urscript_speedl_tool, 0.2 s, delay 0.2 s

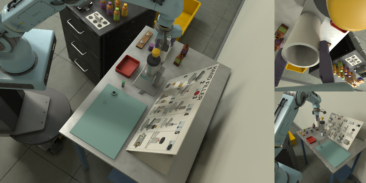R 179 653 612, 0 100 0, -97 0 -23, 54. Base. Camera 1689, 12 86 50, 99 -14 0

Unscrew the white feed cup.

speedl(in_tool([0.045, -0.007, 0.004, 0.00, -0.01, -1.59]), a=5)
rq_move(100)
set_base([0.000, 0.000, 0.00])
